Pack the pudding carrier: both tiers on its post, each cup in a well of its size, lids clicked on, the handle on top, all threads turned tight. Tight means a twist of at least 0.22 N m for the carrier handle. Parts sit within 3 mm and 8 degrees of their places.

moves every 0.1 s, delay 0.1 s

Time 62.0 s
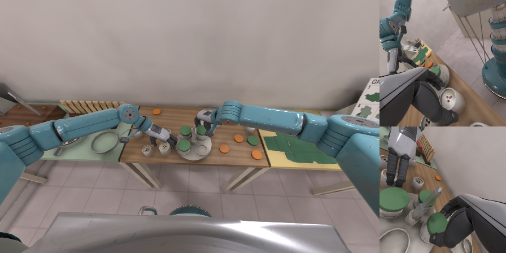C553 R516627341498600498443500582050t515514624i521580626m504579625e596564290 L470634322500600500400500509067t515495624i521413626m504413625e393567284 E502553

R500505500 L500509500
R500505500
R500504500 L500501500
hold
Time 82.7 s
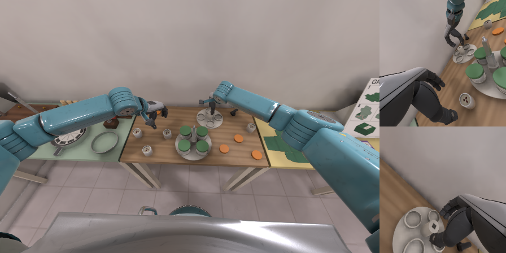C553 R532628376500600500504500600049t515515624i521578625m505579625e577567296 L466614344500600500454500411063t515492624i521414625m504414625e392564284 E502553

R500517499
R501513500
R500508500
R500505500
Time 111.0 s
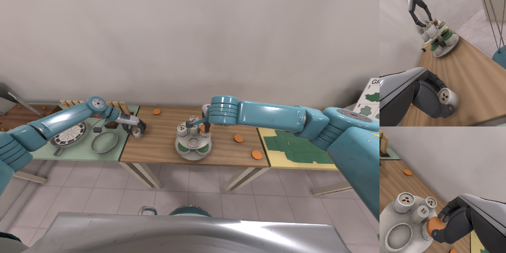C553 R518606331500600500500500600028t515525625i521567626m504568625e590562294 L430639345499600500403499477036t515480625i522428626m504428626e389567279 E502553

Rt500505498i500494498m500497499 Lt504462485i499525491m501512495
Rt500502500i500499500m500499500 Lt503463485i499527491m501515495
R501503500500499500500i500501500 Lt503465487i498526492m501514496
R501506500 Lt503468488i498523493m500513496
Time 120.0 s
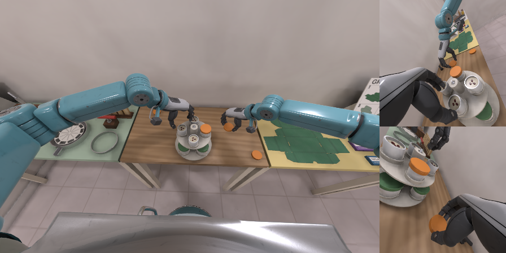C553 R547623345501600500433500574039t514519624i522573625m504573625e614554280 L492602334506600499418504443061t515491624i521415626m504415625e402561294 E502553

R457475512500488501500 L482510522499481499500
R457475509500488500500e471490524 L483510522500481499500
R456475504500488500500e472488521 L483510521500481499500
R456475498501488500500e474489518 L482510521500481499500
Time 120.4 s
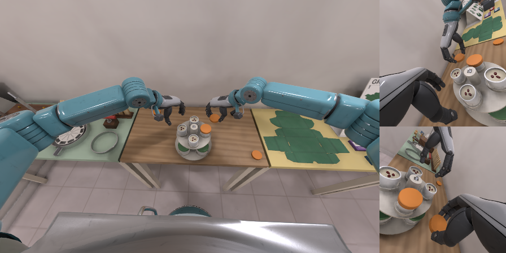C553 R528612350500600500421500561039t514519624i522574625m504573625e602551290 L484607343508600500438505422061t515491624i521415626m504415625e400563291 E502553

R458478491500488500500 L482510521500481498500
R462482485500489500500t507542483i498471490 L483510522500480498500
R472490486500492501500 L483510522500480499500
R486500492500495501500 L483510521500481499500
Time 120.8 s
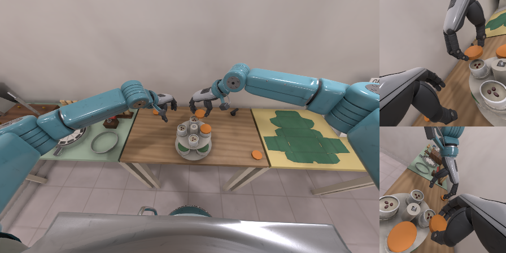C553 R511603347500600500411500546039t515519624i522574625m504573625e592547297 L477611353511599502463506407061t515491624i521415626m504415625e400566290 E502553

R495506497 L483510521500481499500
R498507499500498500500 L482510522499481499500
R499506499 L482510522500481498500
L482511521500481498500e509503504
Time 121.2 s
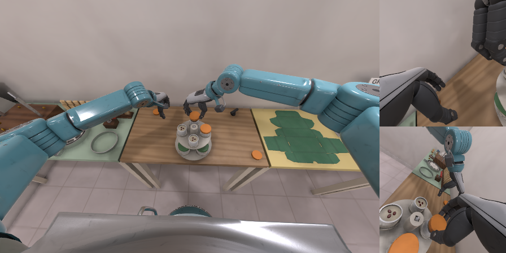C553 R506604344500600501409500541039t517519624i522574625m504572625e590548298 L469615362512599504491505401061t515491624i521415626m504415625e403569290 E502553

R500502500 L483510521500481499500
L483509522500480499500
L483511521499480499500
L483510521500481499500
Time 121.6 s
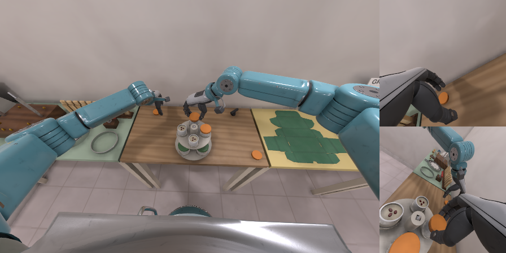C553 R506605344500600501409500541039t517519624i522574625m504572625e589549298 L462620372513599507520504402061t515491624i521415626m504415625e408571292 E502553

L483510521500481499500
L483510522500481498500
L484513521500481499500
Rt503542483 L485517518500481499500
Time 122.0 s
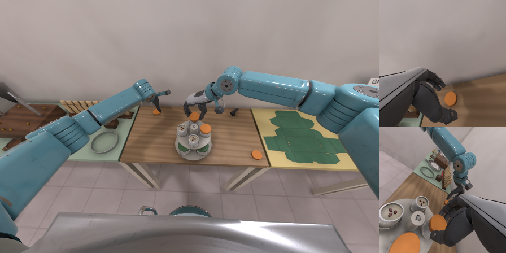C553 R506605344500600501409500541039t517519624i522574625m504572625e589549298 L453625382513599510550502413061t515491624i521415626m504415625e419572296 E502553

L489518514500482499500
L493516509500486499500
L497515505500489499500
L498514503500490500500
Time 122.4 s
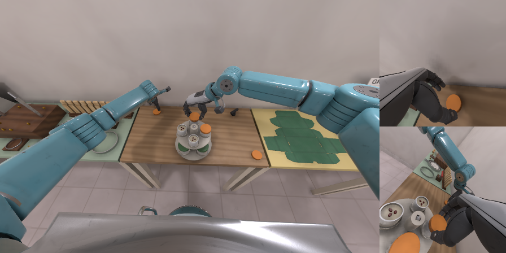C553 R506605344500600501409500541039t515519624i522574625m504573625e589549298 L449632387512599512569500427061t515491624i521415626m504415625e429573299 E502553

L499512501500492500500
L500508500500495500500
L500505500500497500500
L500502500500498500500
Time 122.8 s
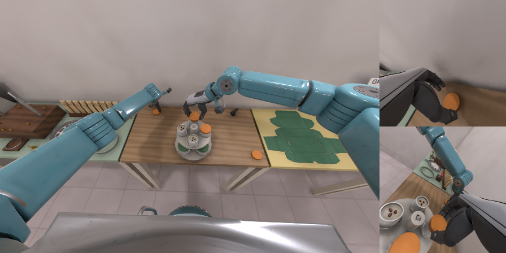C553 R506605344500600501409500541039t515519624i522574625m504573625e589549298 L449636388511599512576499435061t515491624i521415626m504415625e434573299 E502553

L500501500
hold
hold
hold
R500502500498500503500 L500505500501500500500
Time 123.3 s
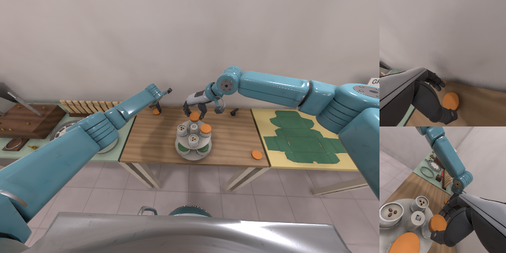C553 R506605344500600501409500541039t515519624i522574625m504573625e589549298 L449637388511599513577499436061t515491624i521415626m504415625e435573300 E502553

R500505500496500505500 L500509499
R500507501 L501512499
R500506501499500501500 L501512500
R499506500 L500510500500499500500
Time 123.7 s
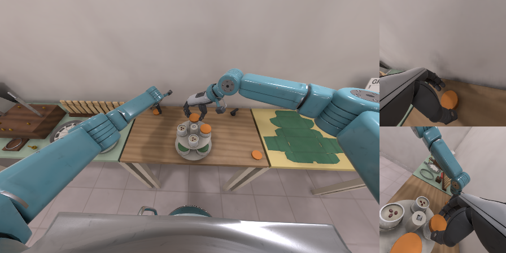C553 R506607344495600497409497541039t515519624i522574625m504573625e590552297 L449640388511598514577500436061t515491624i521415626m504415625e436574299 E502553

R499505499 L500506500
R500505500
R500504500
hold
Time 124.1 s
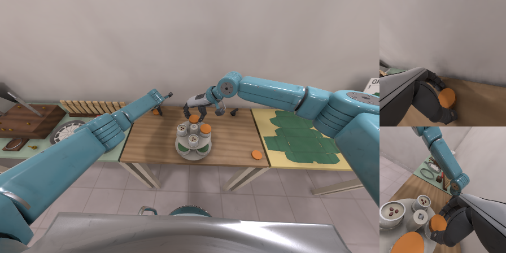C553 R506609344495600497409497541039t515519624i522574625m504573625e589553297 L449643388511598514577500437061t515491624i521415626m504415625e439574299 E502553

hold
R500501500t502523495i499485497m500492498
R500500500t501500500i500499500m500499500
Rt500499500i500501500m500501500 Lm500499500
R500499500t500499500i500502500m500502500
R500495499501499499500t500499500i500502500m500502500
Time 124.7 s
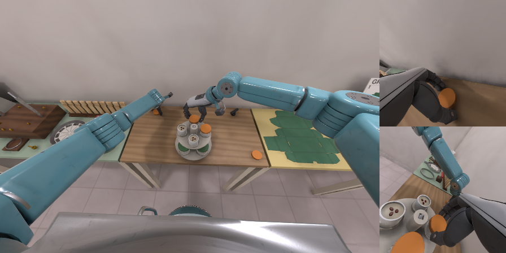C553 R506609344495600497409497541043t515517624i522575626m504574626e589553297 L449643388511598514577500437061t515491624i521415626m504415625e439574299 E502553

R500490499502499498500t500498500i500502500m500503500
R499491499502499497500t500493500i500508500m500507500
R498494499502499497500t500495500i499507500m500506500
Rt500498500i499503500m500503500
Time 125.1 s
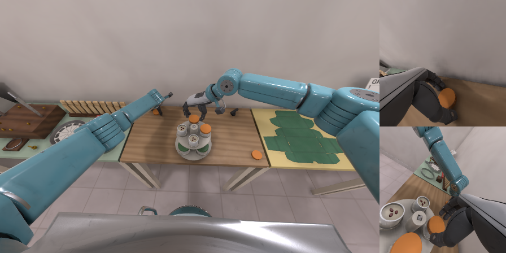C553 R506606344498600499408499540049t515514624i522579626m504578626e589551298 L449643388511598514577500437062t515492624i521415626m504414625e439574299 E502553

R500499500501500499500i499498500
hold
Rt500501500
Rt500503500i500498500m500496500 Lt500497500i500502500m500503500
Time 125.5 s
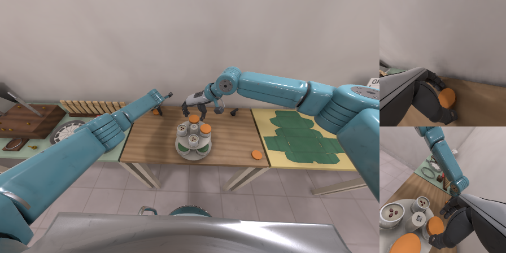C553 R506605344500600500408500539054t515512624i521581626m504581626e589550298 L449643388511598514577500437062t515492624i521415626m504414625e439574299 E502553

Rt500509500i500492500m500491500 Lt500495500i500504500m500505500
Rt500512500i500488500m500487500 Lt500495500i500504500
Rt500511500i500487500m500488500 Lt500495500i500505500m500505500
Rt500509500i500494500m500494500 Lt500496500i500505500m500505500
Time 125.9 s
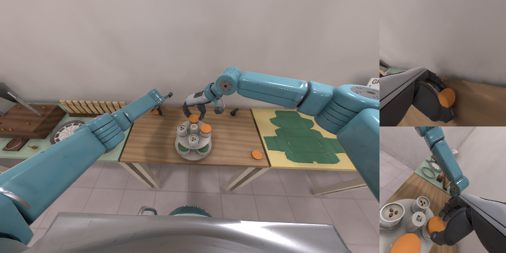C553 R506605344500600500408500539035t515521625i521572626m504571626e589550298 L449643388511598514577500437053t515487624i521419626m504419625e439574299 E502553

Rt500503500i500496500m500497500 Lt500496500i500505500m500505500
Rt500503500 Lt500496500i500505500m500505500
Rt500504499i500495499m500497499 Lt500496500i500505500m500505500
Rt500502500i500499500m500499500 Lt500501500i500501500m500505500
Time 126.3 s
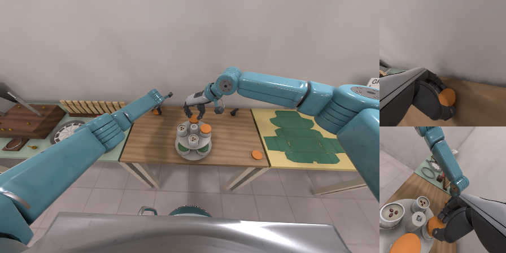C553 R506605344500600500408500539024t515527625i521566626m504566626e589550298 L449643388511598514577500437044t515484624i521424626m504425625e439574299 E502553

Lm500502500
Rm500501500 Lt501484497i499511498m500504499
Lt503466491i499521494m500508497
Lt504455484i499529491m500513496
R500503499e499498501 Lm501513495
R500505499499499500500 L499501500t504457484i499529490m501515495
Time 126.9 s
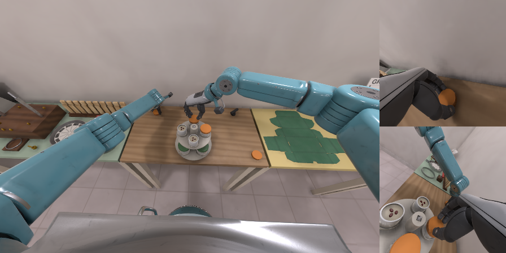C553 R506605344500600500408500539022t515528625i521565626m504565625e589550298 L449643388511598514577500437039t515481624i521427625m503427625e439574299 E502553

R500507500 Li499526491m501517495
R501510500
R502512500i500501500 Lt502484492i499516494m500510498
R502513500 Lt502488496i499515495m500505500
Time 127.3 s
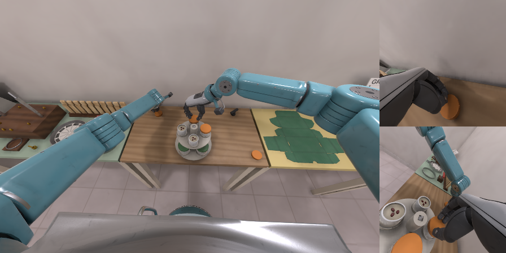C553 R506607344499600500408499539022t515527625i521564625m504565625e589550298 L449643388511598514577500437000t516451616i521445621m504442620e439574299 E502553

R502513500 Lt502492498i499513496m500503501
Rm501500500 Lt502494499i500512497m500503501
Ri500502500 Lt501497500i499510497
Rt501502500 Lt501500502i500508498m500501501
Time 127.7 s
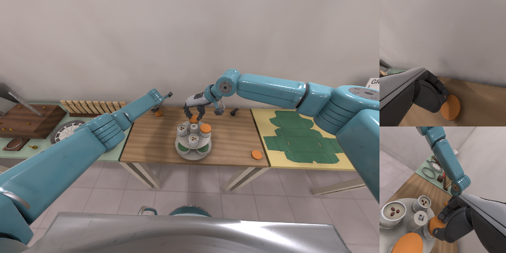C553 R506607344499600500408499539023t515527624i521565625m504565625e589550298 L449643388511598514577500437000t516451617i521444623m504445622e439574300 E502553

R502511500t501499500i500505501m500503500 Lt501502502i500507498m500500501
R501505500t501492500i500512501m500510500 L502501500499503501500t500511504i500499500m500493502
R500497501t501484500i500519500m500517500 L502498500497506503500t499527506i500483502m500479503
R500487501t501477499i500527499m500518500 L503492499495508504500t499537505i501477502m500474502
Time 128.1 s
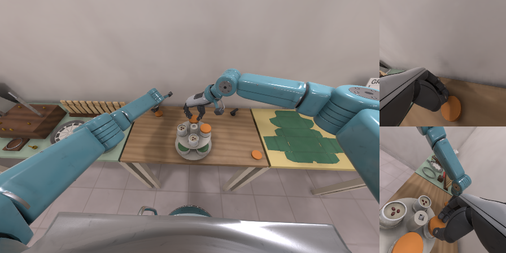C553 R506607344500600500408500538031t515524624i521569625m504571625e589550298 L449642388510599513576501434000t516455620i521444624m504442624e438574300 E502553

R504480501t500484500i500518499m500514500 L505487496495511505500t499536503i500474501
R520486501500499500500t499493500i500504500m500505500 L507487494495513506500t500523500m500486500
R536496502500498500500t499500500i500496501 L508492492494512506500t500508499e493495502
R546509502i500495501 L508497495495509504500t500501500
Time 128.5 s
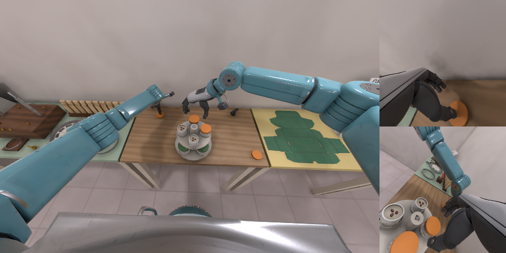C553 R509601344500600500407500538067t515506624i521591625m504587625e592548297 L450638386504600505566501425058t515491625i522418626m504419626e435573299 E502553

R548518498500499500500i500497500e531506481 L504501498498505503500t500498500
R548522492500498500500e531507478 L501502500499502501500
R548523488e531508475 L500501500
R546523483500498500500e530508473 L500500500
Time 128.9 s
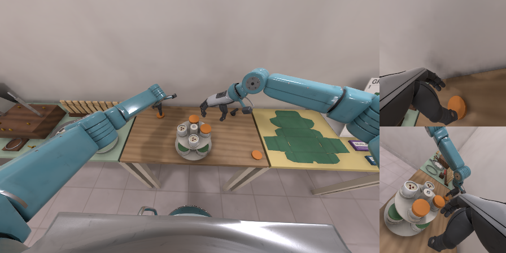C553 R529607343500600500407500536063t515508624i521585625m504586625e605550289 L452638384500600501559501419062t515492624i521415626m504414626e435572300 E502553

R545524480e528507471
R543523478499499500500
R543523476499498500500
R543523476
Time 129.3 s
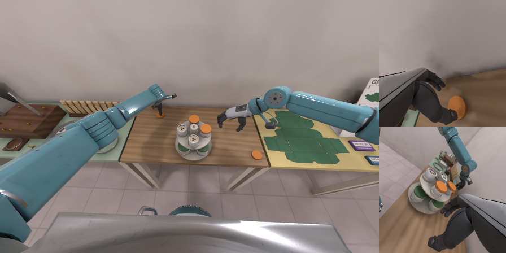C553 R549617335500600500406500534063t515508624i521585625m504586625e617553276 L452638385500600500559500419062t515492624i521415626m504414626e435572300 E502553

R543523476500498500500
R543523476
R542523476500499499500
R540521478499499499500
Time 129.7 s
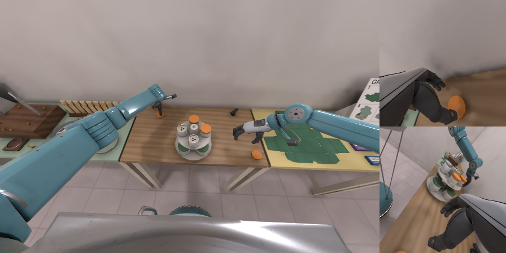C553 R569628323500600500405499531063t515508624i521585625m504586625e628555259 L452638385500600500559500419062t515492624i521415626m504414626e435572300 E502553

R536519480499498500500
R524515487
R512511494
R505507497
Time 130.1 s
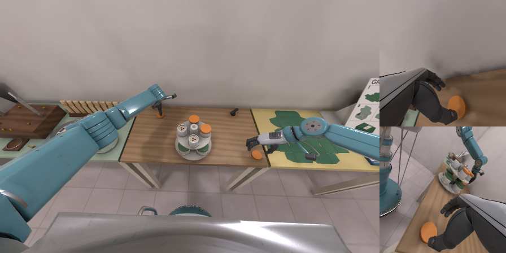C553 R582635316500600500404500529063t515508624i521585625m504586625e630555254 L452638385500600500559500419062t515492624i521415626m504414626e435572300 E502553

R503505498
R503504499
hold
hold
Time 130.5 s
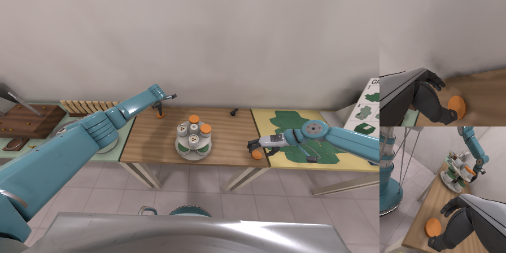C553 R584638315500600500404500529063t515508624i521585625m504586625e630556253 L452638385500600500559500419062t515492624i521415626m504414626e435572300 E502553

hold
L505498495
L510497491
L509499491
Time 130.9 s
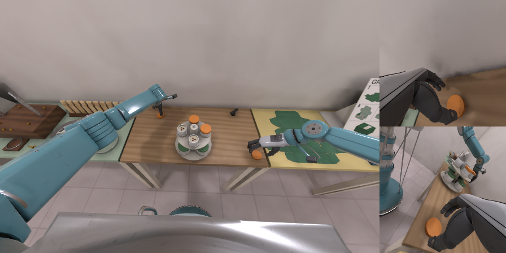C553 R584638315500600499404500529063t515508624i521585625m504586625e630556253 L454637383500600501559500419062t515492624i521415626m504414626e433573299 E502553

L505502495
L503503498
L502502499
hold
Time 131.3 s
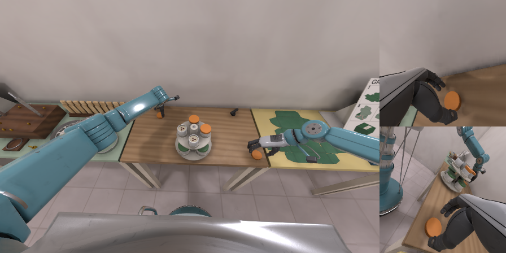C553 R584638315500600499404500529063t515508624i521585625m504586625e630556253 L456638381500600501559500419062t515492624i521415626m504414626e433573299 E502553

hold
hold
L500504500500501501500
L499509500499501501500
L500512499
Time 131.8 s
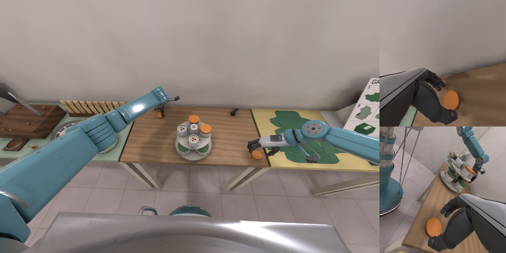C553 R584638315500600499404500529063t515508624i521585625m504586625e630556253 L456639381499600500558501418062t515492624i521415626m504414626e434574299 E502553

L500512500
L500509500
L500506500
L500503500
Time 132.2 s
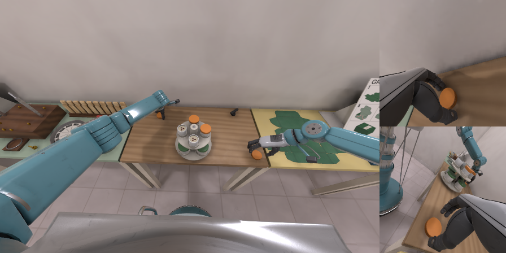C553 R584638315500600499404500529063t515508624i521585625m504586625e630556253 L456643381499600499558500418062t515492624i521415626m504414626e437575299 E502553

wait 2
Lt500495500i500504499m500505499
hold
Lt500495500i500505500m500505500
Lt500496500i500505500m500505500
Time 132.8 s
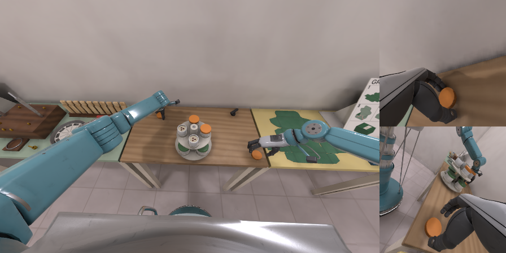C553 R584638315500600499404500529063t515508624i521585625m504586625e630556253 L456644381499600500558500418055t515488624i521418625m504418625e437575298 E502553

Lt500496500i500505500m500505500
Lt500496500i500505500m500505500
Lt500496500i500504500m500505500
Lt500501500i500501500m500505500
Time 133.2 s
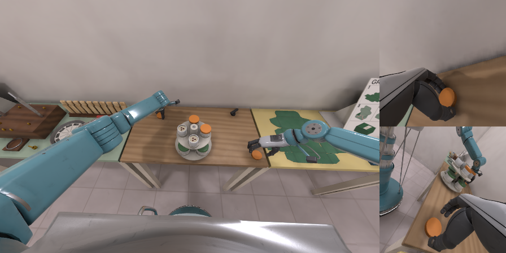C553 R584638315500600499404500529063t515508624i521585625m504586625e630556253 L456644381499600500558500418045t515484624i521424625m504424625e437575298 E502553

Li500499500m500505500
Lt500493499i500504499m500502499
Lt502474495i499515497m500506498
Lt504459487i499525493m501511496
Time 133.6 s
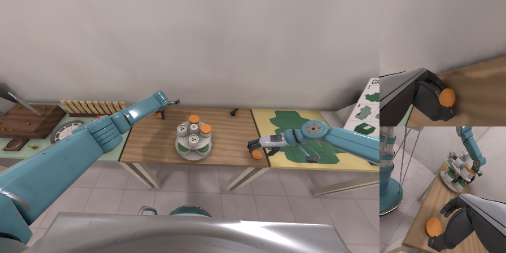C553 R584638315500600499404500529063t515508624i521585625m504586625e630556253 L456644381499600500558500418042t515484624i521425625m504427625e437575298 E502553

L500495500t504457484i499527492m501514495
L500486500t504458484i499529491m501516495
L503476495
L510468486
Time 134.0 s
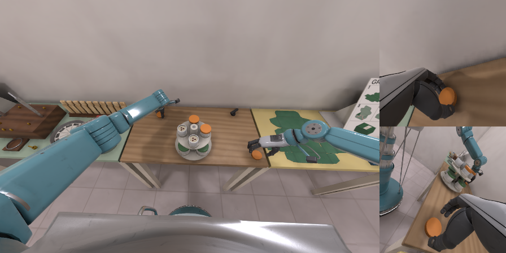C553 R584638315500600499404500529063t515508624i521585625m504586625e630556253 L456640381499600500558500418039t515480624i521426625m504427625e433574299 E502553

L517466477t504458484
L522468470500500500500e482498498
Re501496501 L525471465
R500500500 L527472464
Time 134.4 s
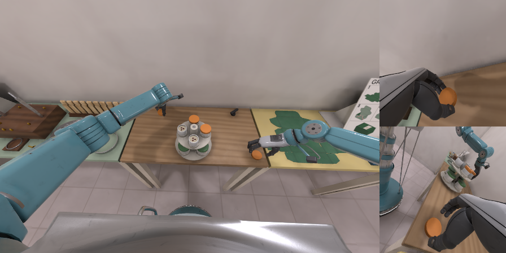C553 R584638315500600499404500529063t515508624i521585625m504586625e630556253 L462627372500600501558501418039t515481624i521426625m504428625e427574298 E502553

L527472464
L527471464
L527472463
L528472463
